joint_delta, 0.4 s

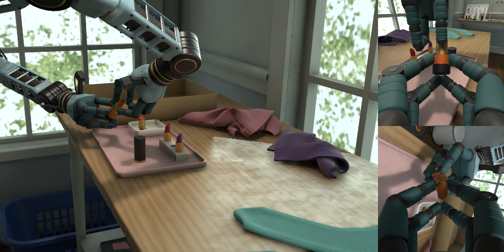R joints -57 121 24 78 -11 78 63, 444 -315 868, -17 76 -62, -7 62 78, 10, tips 19 -12 129, 19 14 130, -19 5 127, -19 -5 127. L joints 52 1 -90 74 -149 -7 -69, 422 -287 835, 19 -98 -7, -98 -19 0, 16, tips 19 17 130, 19 -16 130, -19 -5 130, -19 5 130. Torso joints 604. Camera -101 -1163 1126, 63 72 -29, 75 -66 2

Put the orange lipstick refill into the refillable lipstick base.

R504498499494501508501490t500526486i500459469m500470477r500530477 L503494500496501501502484t500473486i499540472m500537468r500463468
